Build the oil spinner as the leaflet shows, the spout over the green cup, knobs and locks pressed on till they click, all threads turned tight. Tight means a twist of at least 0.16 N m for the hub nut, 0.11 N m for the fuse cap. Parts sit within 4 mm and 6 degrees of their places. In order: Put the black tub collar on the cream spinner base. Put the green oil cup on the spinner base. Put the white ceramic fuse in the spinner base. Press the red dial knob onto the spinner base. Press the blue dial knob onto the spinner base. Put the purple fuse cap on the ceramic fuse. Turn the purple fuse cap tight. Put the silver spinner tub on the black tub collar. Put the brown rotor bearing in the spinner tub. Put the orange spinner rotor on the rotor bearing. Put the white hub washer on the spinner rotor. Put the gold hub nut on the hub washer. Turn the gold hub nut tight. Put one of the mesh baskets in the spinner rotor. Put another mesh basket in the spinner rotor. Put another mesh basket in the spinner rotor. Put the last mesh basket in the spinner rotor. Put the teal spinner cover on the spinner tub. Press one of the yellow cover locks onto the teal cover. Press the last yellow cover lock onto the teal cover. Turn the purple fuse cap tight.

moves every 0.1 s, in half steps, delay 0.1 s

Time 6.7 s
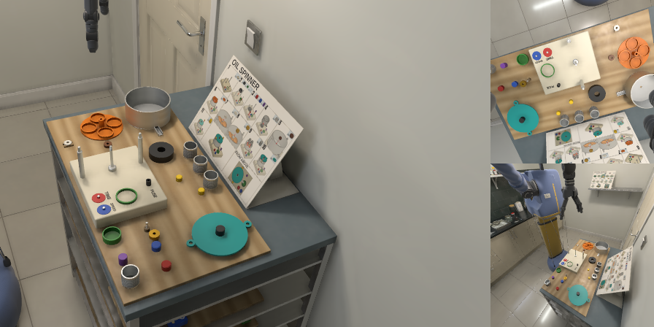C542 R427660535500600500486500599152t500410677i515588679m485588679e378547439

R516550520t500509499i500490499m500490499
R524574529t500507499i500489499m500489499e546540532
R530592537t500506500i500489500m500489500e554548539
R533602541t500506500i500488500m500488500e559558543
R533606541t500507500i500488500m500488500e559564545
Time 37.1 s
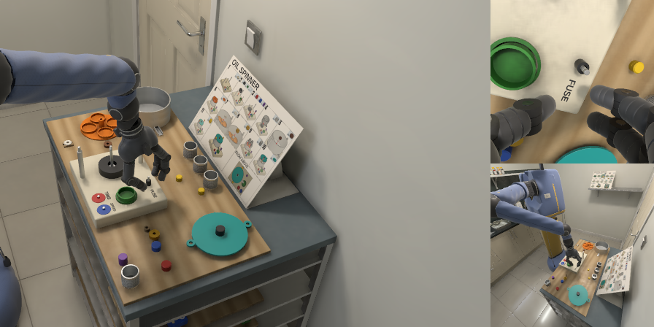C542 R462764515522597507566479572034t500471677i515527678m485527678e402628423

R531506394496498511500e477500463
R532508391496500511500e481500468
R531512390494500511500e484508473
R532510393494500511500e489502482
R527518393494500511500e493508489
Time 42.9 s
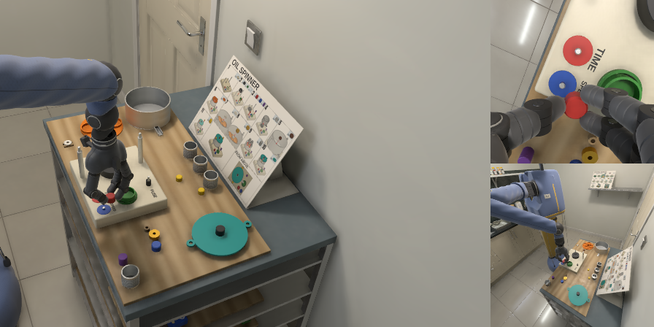C542 R434764501501600500565500576014t500482676i515518678m485519678e397625414

R463514534
R480514521502498501500
R491510508
R495504503
R497498501
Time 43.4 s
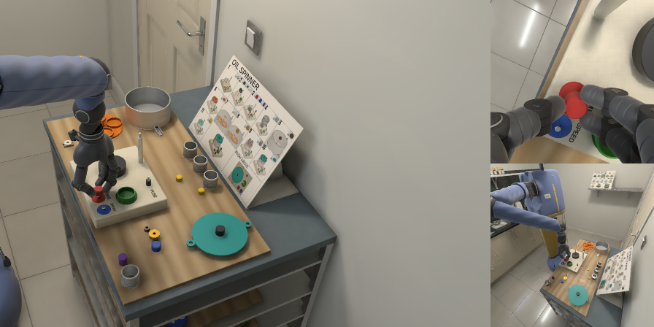C542 R426768508500600500563500577014t500482676i515518678m485519678e399628418

hold
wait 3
R498498499
hold
hold
Rm500487495
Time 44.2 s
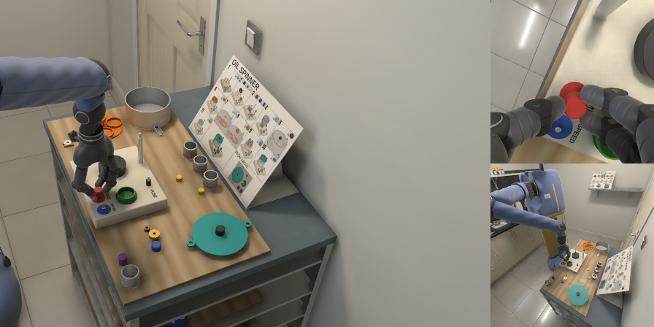C542 R426768508500600500563500577014t500482676i515517678m485519678e399628418

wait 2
R496500501501500498500
R494502500502500494500
R494506500e496504492
R497508501
R499508504
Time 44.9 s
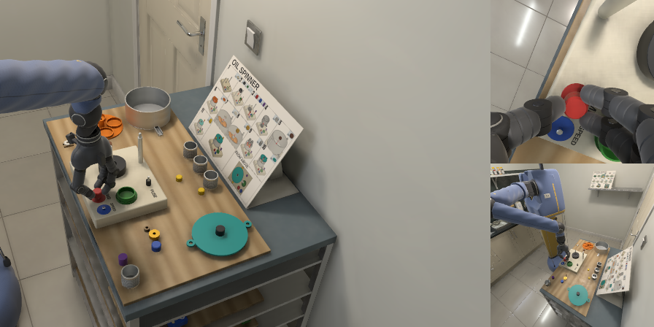C542 R425769508502600501563497577014t500482676i515517678m485519678e398629417

R495510503
R497500501
hold
hold
hold
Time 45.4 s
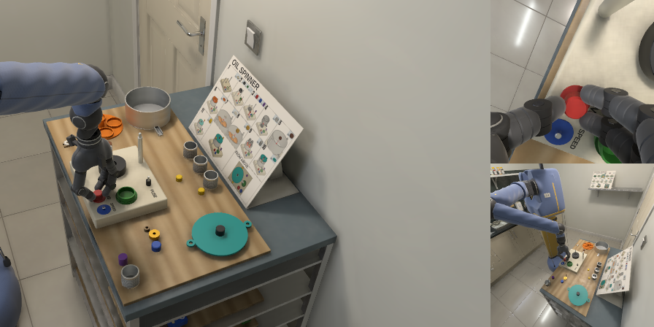C542 R425771508502600501563497577014t500482676i515517678m485519678e399630417

R497504501t500522490i500482493m500480492
R497514501t500533481i500473487m500471486
R497518501t500534481i500472487
R497522501m500471486
R497530501t500534481m500472488
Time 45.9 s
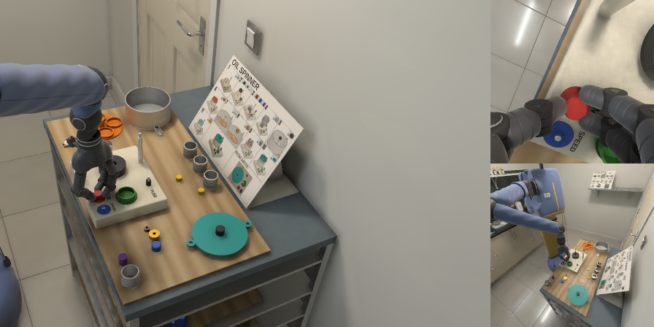C542 R425773508503600501563497577012t500483675i515516677m485518677e399631417

R497536501
R497534501
R497530501
R498520499
R498510499
R497502501
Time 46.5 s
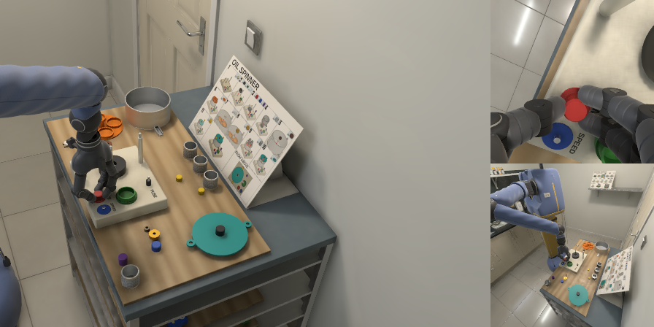C542 R426773508503600502563497577011t500483675i515515676m485517677e399632417

R497496501
R497494501
R497492501
hold
hold
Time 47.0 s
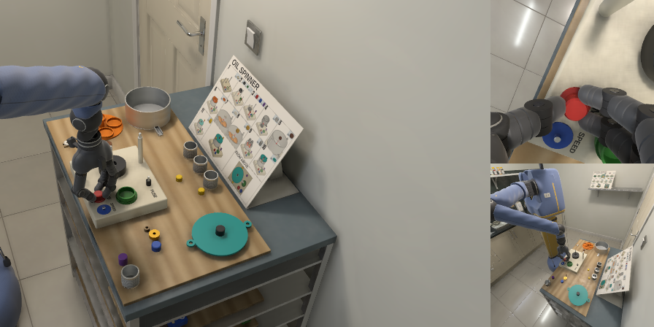C542 R426773508503600502563497577011t500483675i515515677m485518677e399632417

R497496501
R497496501500500500500
hold
hold
R497496501500500500500
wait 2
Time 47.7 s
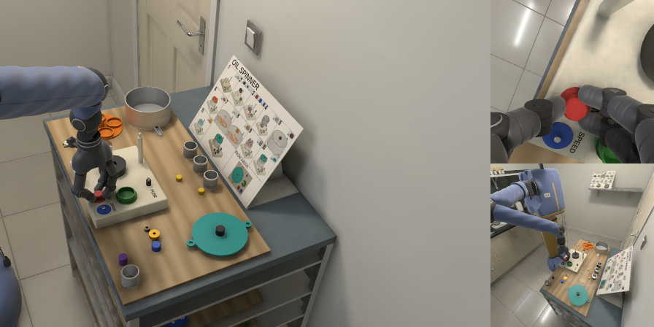C542 R425773508503600502563497577011t500483675i515515677m485518677e398632416

hold
Rt500525488i500481492m500480492
Rt500508497i500494498m500494498
Rt500499500i500501500m500501500
R497498501t500498500i500502500m500502500
Rt500497500i500503500m500503500
Rt500496500i500505500m500503500
Rt500495500i500506500m500504500
Ri500506500m500504500
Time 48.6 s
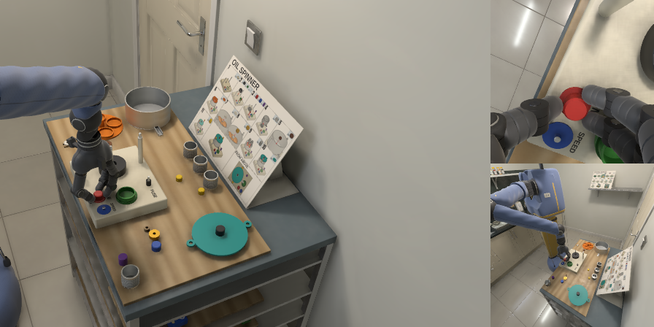C542 R426773508503600502563497577020t500478676i515520677m485522678e398632417

Ri500503500m500502500
hold
Rm500499500
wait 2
R497484501t500497500i500503500m500503500
R500470500
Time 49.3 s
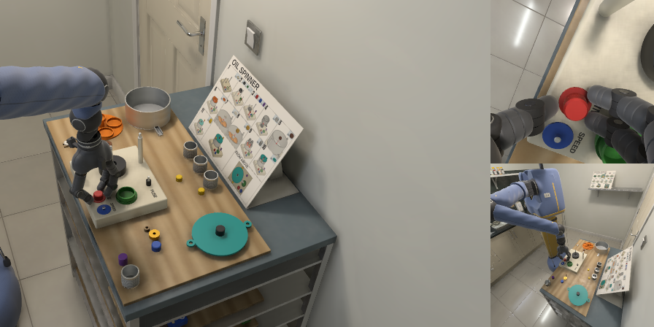C542 R425773508503600502563497577028t500474676i515525677m485524678e398632417

R508462494497506501500
R520462485497514501500
R541470472499522502500
R561482455499528502500e489490484
R579496440499532502500e490498486
